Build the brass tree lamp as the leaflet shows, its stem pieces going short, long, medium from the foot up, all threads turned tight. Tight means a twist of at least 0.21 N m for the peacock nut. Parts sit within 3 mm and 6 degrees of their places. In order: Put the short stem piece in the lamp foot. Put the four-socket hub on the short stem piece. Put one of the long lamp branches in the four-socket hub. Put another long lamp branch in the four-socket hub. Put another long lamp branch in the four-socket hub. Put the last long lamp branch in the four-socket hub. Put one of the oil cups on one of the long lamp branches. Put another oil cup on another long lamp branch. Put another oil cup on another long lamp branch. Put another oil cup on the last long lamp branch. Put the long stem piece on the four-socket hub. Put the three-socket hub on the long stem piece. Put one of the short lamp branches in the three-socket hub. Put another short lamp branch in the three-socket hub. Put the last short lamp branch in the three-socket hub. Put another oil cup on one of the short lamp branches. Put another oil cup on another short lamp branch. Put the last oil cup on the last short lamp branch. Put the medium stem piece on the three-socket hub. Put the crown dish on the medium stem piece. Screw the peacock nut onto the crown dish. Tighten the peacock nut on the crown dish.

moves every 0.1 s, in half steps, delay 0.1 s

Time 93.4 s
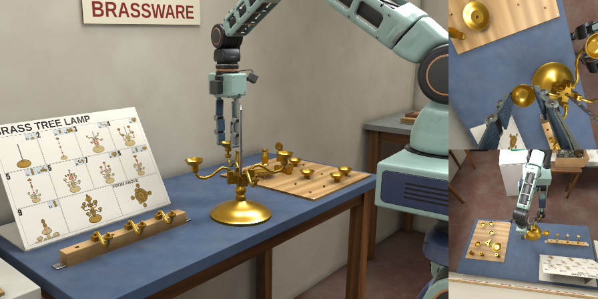C513 R500571586501600497567497426045e545464521

R500508500
R500508500
R500508500
R500508500
hold
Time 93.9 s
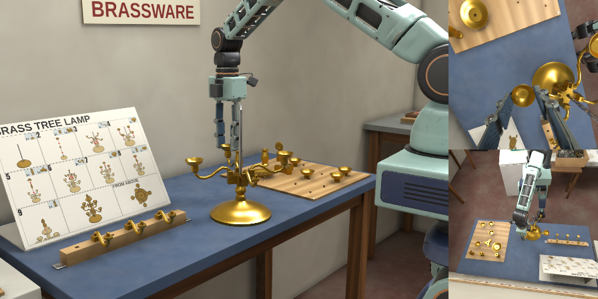C513 R500573586500600496567497426045e544465522

hold
hold
R502502499500500500515
hold
R500500500
hold
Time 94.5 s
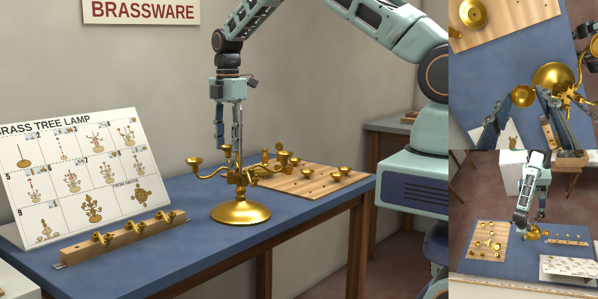C513 R501574586500600496567497426058e544465522

R500488500
R500468500
R506462507
R518476518
R532494530500504500500
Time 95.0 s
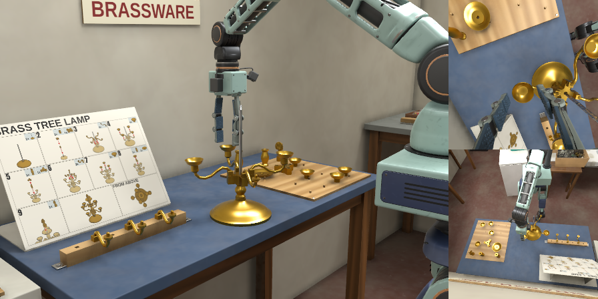C513 R501568587500600496567497426060e546463521

R545502541
R559508551502504499500
R575516561502506499500
R582524565502508499500
R585530567502506499500
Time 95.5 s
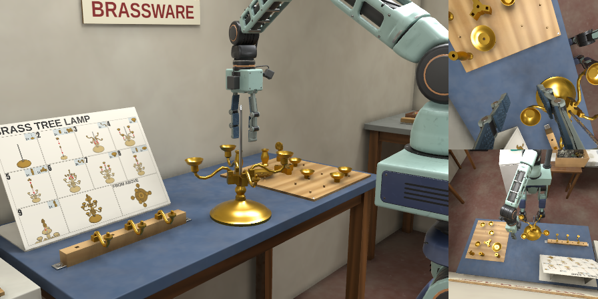C513 R515569598500600497564498423060e551464527

R584536565502506499500
R585540560502506499500
R584544557502506499500
R581548555502506499500
R582554553502506499500
